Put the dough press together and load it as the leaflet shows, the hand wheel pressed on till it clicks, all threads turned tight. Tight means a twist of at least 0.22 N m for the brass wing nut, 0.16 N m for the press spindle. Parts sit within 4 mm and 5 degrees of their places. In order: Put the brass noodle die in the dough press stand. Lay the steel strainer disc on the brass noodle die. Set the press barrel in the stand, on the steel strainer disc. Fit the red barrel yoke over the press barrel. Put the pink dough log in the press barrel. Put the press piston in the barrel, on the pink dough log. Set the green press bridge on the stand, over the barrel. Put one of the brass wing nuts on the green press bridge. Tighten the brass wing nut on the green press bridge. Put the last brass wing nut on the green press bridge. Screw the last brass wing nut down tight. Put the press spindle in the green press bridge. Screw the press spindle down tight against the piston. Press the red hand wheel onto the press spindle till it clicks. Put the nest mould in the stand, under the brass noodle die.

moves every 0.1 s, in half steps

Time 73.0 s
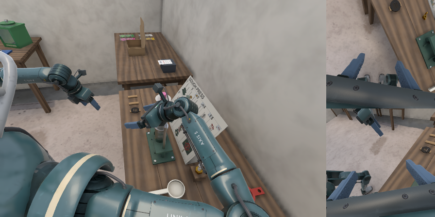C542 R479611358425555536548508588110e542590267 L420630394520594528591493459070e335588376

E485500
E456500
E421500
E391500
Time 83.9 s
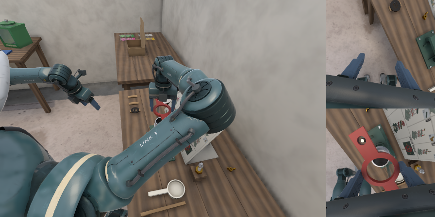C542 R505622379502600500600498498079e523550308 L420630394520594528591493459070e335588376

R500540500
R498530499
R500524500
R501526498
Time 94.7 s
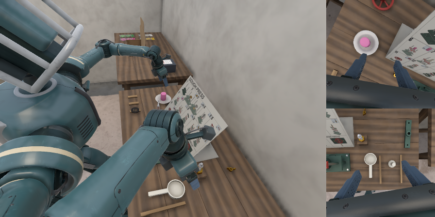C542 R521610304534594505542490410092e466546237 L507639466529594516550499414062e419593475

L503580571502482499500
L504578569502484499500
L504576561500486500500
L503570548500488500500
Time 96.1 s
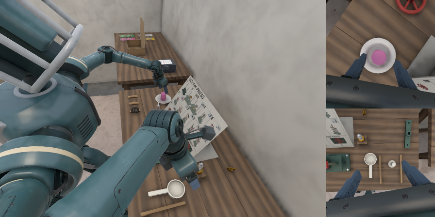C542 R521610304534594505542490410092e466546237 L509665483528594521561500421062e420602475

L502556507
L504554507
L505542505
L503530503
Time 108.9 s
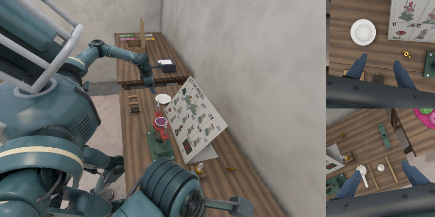C542 R527606272540592505503504400092e451565219 L492643453529594518513515402060e409594477

R504520460514518503500e494566476
R505522470513516505500e503568480
R506526483511512505500e514570487
R508528494511508507500e520566493
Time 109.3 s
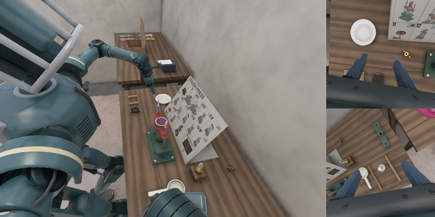C542 R528611267538592510492514401092e451579215 L492643453529594518513515402060e409594477

R511526505509506506500e530564497
R513522515507502506500e538554503
R514520526505500505500e545550511
R515516532502498507500
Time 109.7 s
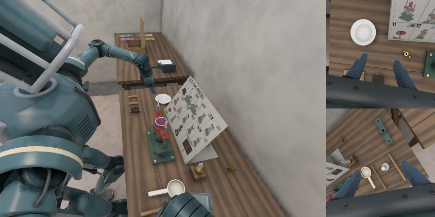C542 R531616271534593514490518402092e459590216 L492643453529594518513515402060e409594477

R516510537499496504500
R517504541497494503500e556526524
R517498541495492503500e544490521 Le500500502
R517492541492492500500e544482521
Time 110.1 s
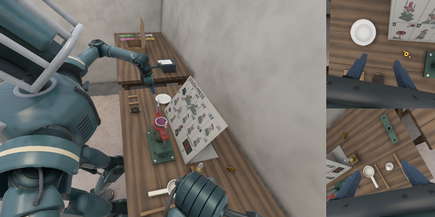C542 R534617278531594513493516402092e470596221 L492643453529594518513515402060e409594477

R513490538490494498500e543492525
R512488536490494498500e541494524
R511486531490494498500e539490526
R512484528488494497500e535486525 Le500504500
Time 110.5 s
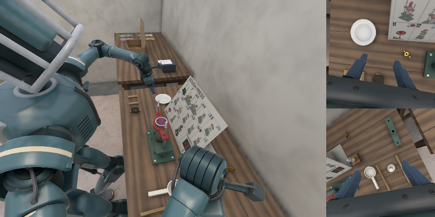C542 R537614286532595507499508400092e479594227 L492643453529594518513515402060e409595477

R509484523490496498500e532484522
R507486520491498496500e522484518 Le502500500
R504488515493498496500e517488514
R503490511495498497500e512490511
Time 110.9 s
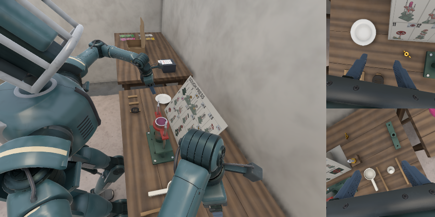C542 R538611290534594502501502400092e484591231 L492643453529594518513515402060e409595477

R502492507496498499500
hold
hold
R500500500
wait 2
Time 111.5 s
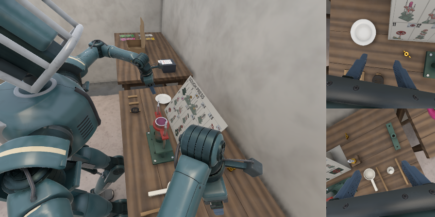C542 R538610291534594501501500400092e486590232 L492643453529594518513515402060e409595477

R494514499500502500462
R486534497
R478562490500502502500
R468582486499504504500
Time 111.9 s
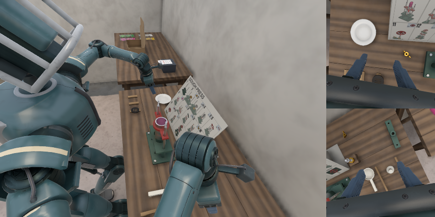C542 R537615290534594500501500400073e483592229 L492643453529594518513515402060e409595477

R463594485501504504500
R462598487501504502500
R462598487501506504500
R462596487
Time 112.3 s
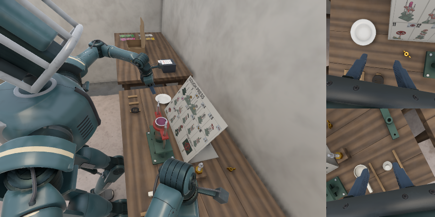C542 R528638287531595499497500400054e474596223 L492643453529594518513515402060e409595477

R468590488500504502500
R474582489500504502500
R487558495
R494538499
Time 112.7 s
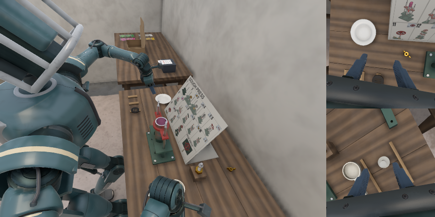C542 R522654285530596498494500400054e469598221 L492643453529594518513515402060e409595477

R500518500
hold
hold
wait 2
R500512498
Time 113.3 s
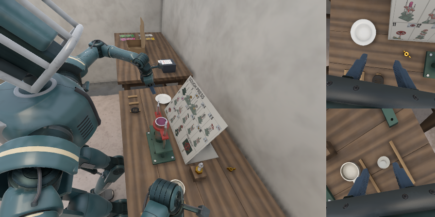C542 R522656285530596498494500400054e469598221 L492643453529594518513515402060e409595477

R499530498
R499552496
R501562496
R503560497
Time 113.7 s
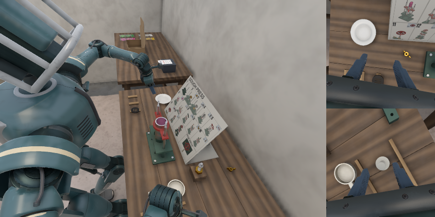C542 R522664284529596498494500400054e469600221 L492643453529594518513515402060e409595477

R504548499
R504534501
R504520501502500500500
R500510500
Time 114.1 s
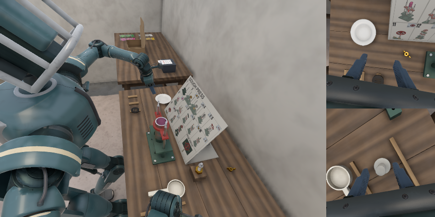C542 R523673284529596498494500400054e470602222 L492643453529594518513515402060e409595477

R500504500
hold
R500500500500500500460
R500500500500500500460
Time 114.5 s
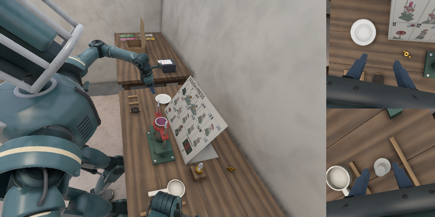C542 R523674284529596499494501400052e470602222 L492643453529594518513515402060e409595477

R500500500500500500460
R500500500500500500462
hold
hold
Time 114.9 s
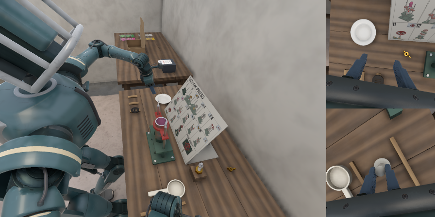C542 R523674284529596499494501400021e470602222 L492643453529594518513515402060e409595477

hold
hold
R500482500
R498462500
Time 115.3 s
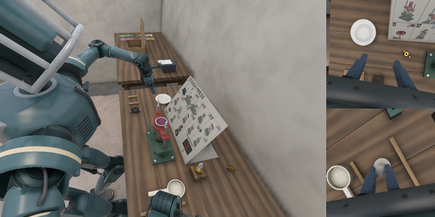C542 R523673284529596499494501400020e470602222 L492643453529594518513515402060e409595477

R489432502498494500500
R479410503498488501500
R483400504500482502500
R493396504500480502500
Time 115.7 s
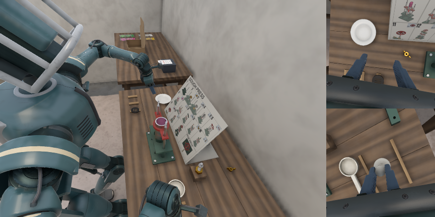C542 R520653285529596501504500400020e467597219 L492643453529594518513515402060e409595477

R497396505500480502500
R492398506500482502500
R486400515500480502500e513482505
R479404528500478502500e530484513
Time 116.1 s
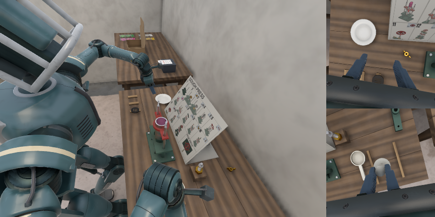C542 R518632287527596505518500402020e467594220 L492643453529594518513515402060e409594477

R474412549500476502500e549488526 Le500498502
R470424571500476502500e570492542
R469440591500476500500e587488558 Le500496502
R468458605500476500500e592486572
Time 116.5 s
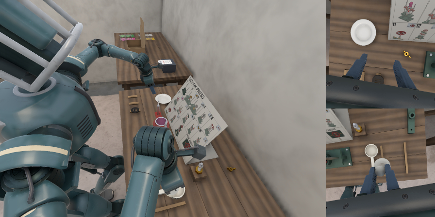C542 R513618300525596509533500406020e481591228 L492643453529594518513515402060e409594477

R465476611500478500500
R462488612502480500500
R454496612502480500500e568470591
R447498608502480500500e556460592
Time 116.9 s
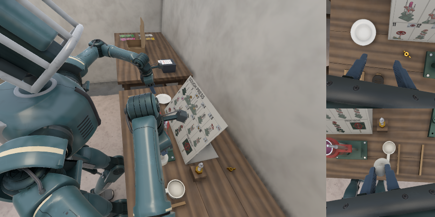C542 R503614326523596513549500413020e498587247 L492643453529594518513515402060e409594477

R444498602502480500500
R446500596502480500500
R459500599502480500500
R472500606502480499500
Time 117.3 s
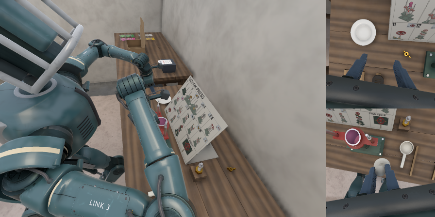C542 R494614348521596517561500421020e507582268 L492643453529594518513515402060e409594477

R482500609502480499500
R492500607502480500500
R516498603502478500500
R543498595502478499500
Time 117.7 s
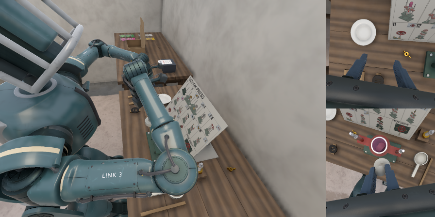C542 R494614370519596520572501431020e510580289 L492643453529594518513515402060e409594477

R562500577503480497500
R566502559503484497500
R547510536502490499500
R523518514
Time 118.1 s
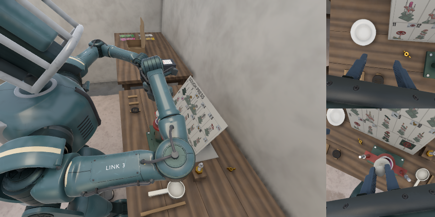C542 R504615380518596523578501438020e510582297 L492643453529594518513515402060e409594477

R508514502
hold
R502500499
hold
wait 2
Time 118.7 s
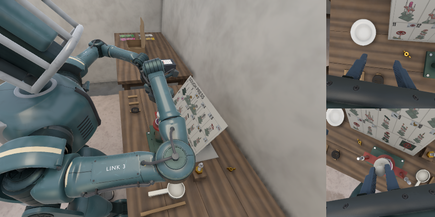C542 R505617380518596523579501438020e510583297 L492643453529594518513515402060e409594477

R499512496
R500522492
R498528489500500498500
R498528491
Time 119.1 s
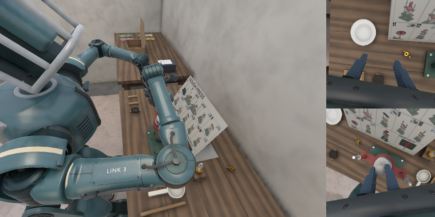C542 R505622379519595524579500438020e510585295 L492643453529594518513515402060e409594477

R499524494
R500520498
R500524500
R500530500
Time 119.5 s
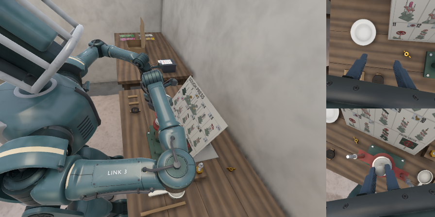C542 R505626378519595524578500438020e511588294 L492643453529594518513515402060e409594477

R500532500
R500534500
R500532500
R500528500
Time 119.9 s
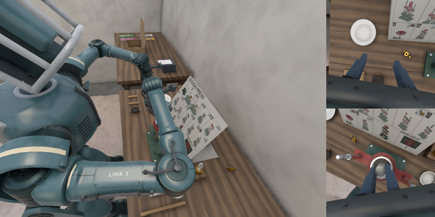C542 R505633378519595523579500438020e511592293 L492643453529594518513515402060e409594477

R500520500
R500512500
R500506500
hold
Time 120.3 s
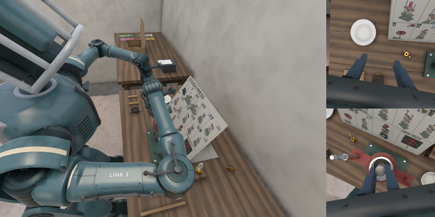C542 R505636378519595524579500438020e511594293 L492643453529594518513515402060e409594477

hold
hold
R500500500502500500513
hold
R500500500500500500500
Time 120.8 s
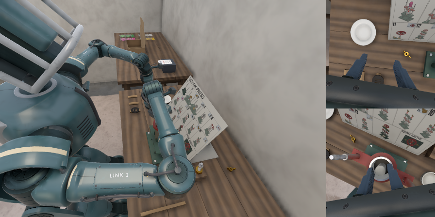C542 R505636378518595524579501438030e511594293 L492643453529594518513515402060e409594477

hold
R500490500 L500502498498498501490
R500472498 L503506495498492501500
R500444498500502500531 L507512487495484503500
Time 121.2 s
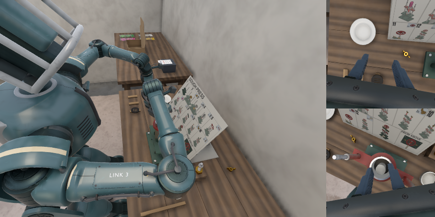C542 R505634378518595524579500438033e511592293 L493644453528594517515514402050e410594477

R500416498500508500500 L509520480493474504500
R511410480500512500500 L510524476490468506500
R530430452500514500500 L511526474490466506500
R549458425500516500500 L511526472488466505500
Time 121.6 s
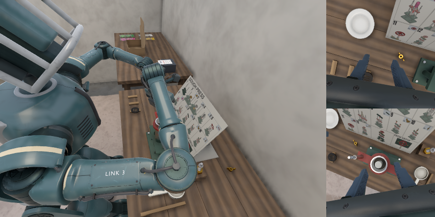C542 R508617374521595523574500432064e511584290 L495648448521596517535508407050e418596476

R559482409500516500500 L513526470488466505500
R562496404498514500500 L513526470488466507500
R562500404498514500500 L511528470490466508500
R563502404500514498500 L511526472490466506500
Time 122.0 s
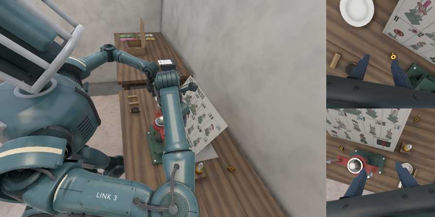C542 R519615357523595520567500426064e509585272 L497653443514598513554504416050e426599473

R563502404500514498500 L511526472490464506500
R563500404500514500500 L513526472488464505500
R563500404498514500500e469502426 L513526470488466507500
R563500404498514500500 L511526470488466507500
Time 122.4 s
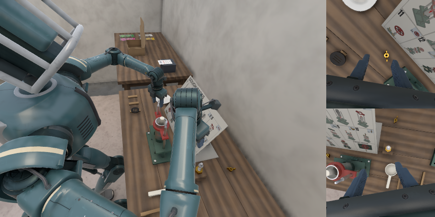C542 R533615334525595518558500419064e503587255 L500659436506600507576500435050e433602470

R563500404500514498500 L511526470490466506500
R563506404500516498500 L512530474490468506500
R563512404500516498500 L510532478491474504500
R562520406500516500500 L506532483493482502500
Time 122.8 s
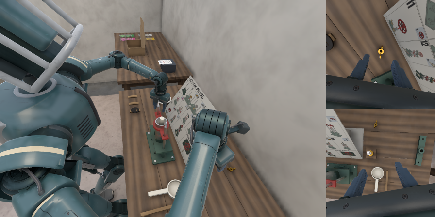C542 R546616314528595515549500413064e496589244 L503665430501600501589500454050e438606468

R560532407500516500500 L502532492
R556546413499516498500 L502522499500498500500
R553558418499516498500 L500512500
R550568424500516498500
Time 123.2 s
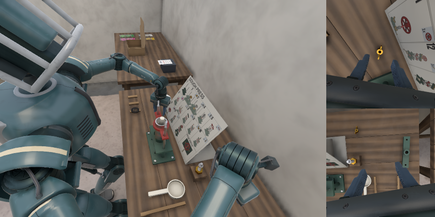C542 R558626295530595512539499408064e491593237 L503670429500600500590500457050e438608467

R546578431503516497500
R541586440501514496500
R538592445500514498500
R535594449500514498500
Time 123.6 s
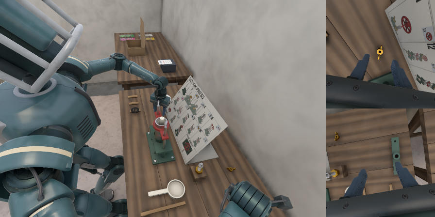C542 R567643282532594509529500404064e488598234 L503670429500600500590500457050e438608467

R535596449503516497500e493522496
R532594452500514498500e498516501
R527588457500512498500e504522507
R519572472500508498500
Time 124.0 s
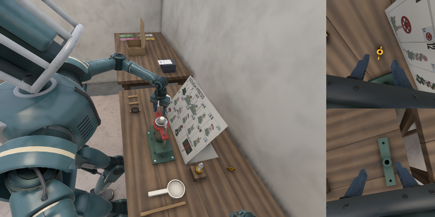C542 R573663271534594507519500402064e488603235 L503670429500600500590500457050e438608467

R510552486
R502528499
hold
hold
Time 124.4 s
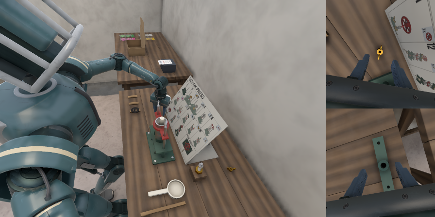C542 R574670270535593506517500402064e488605236 L503670429500600500590500457050e438608467

R500498500
hold
hold
R500514498
R501532496
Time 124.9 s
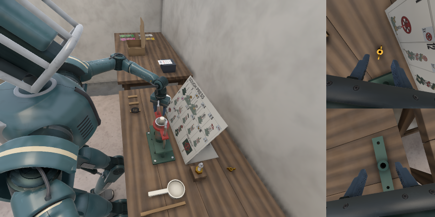C542 R574672269535593506517500402064e488606236 L503670429500600500590500457050e438608467

R501554496
R501566494
R503564497
R506552499
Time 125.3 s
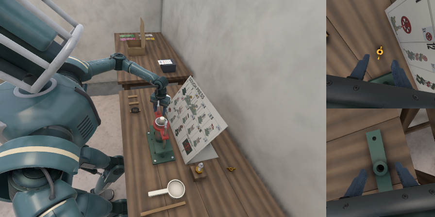C542 R575684268535593506517500402064e489610238 L503670429500600500590500457050e438608467

R506534501
R503522503
R502512500
hold
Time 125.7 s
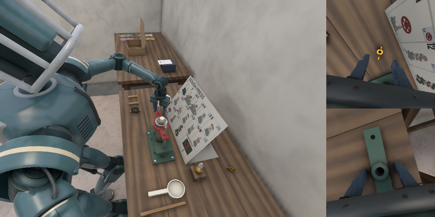C542 R575688269535593506517500402064e490613240 L503670429500600500590500457050e438608467

hold
R500502500500500500460
R500502500502500500460
R500502500502500500460
R499502504502498500460
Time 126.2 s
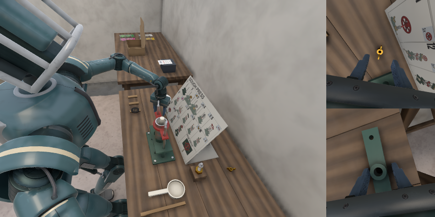C542 R576688268535593506517500401049e490613240 L503670429500600500590500457050e438608467

R501502506500498500460
R501502502500500500464
hold
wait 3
R500482502
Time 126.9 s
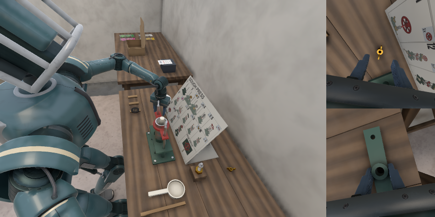C542 R575688268535593506518500402034e490613240 L503670429500600500590500457050e438608467

R497460505500498500500
R486428525500488500500
R468408546500476502500
R458402562498468501500
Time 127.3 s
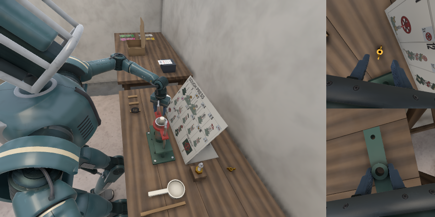C542 R572677273533594509526500403034e488608237 L503670429500600500590500457050e438608467

R453406565498466501500
R453410567498464501500
R450408568497464503500e503468497
R450408568497464503500
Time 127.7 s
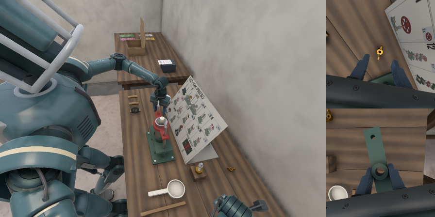C542 R562659287528595515549499413034e487602234 L503670429500600500590500457050e438608467

R450408568500466502500
R450410568500464502500
R451410566497464503500
R450410568497464503500
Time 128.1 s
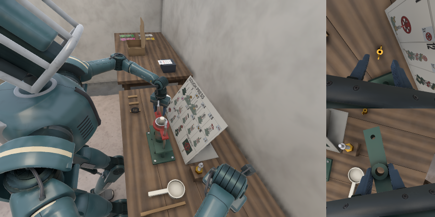C542 R552641301521596519569500428034e490597236 L503670429500600500590500457050e438608467

R448412570500464502500
R445416573500464502500
R442422576497464503500
R439432582497462503500e534468547
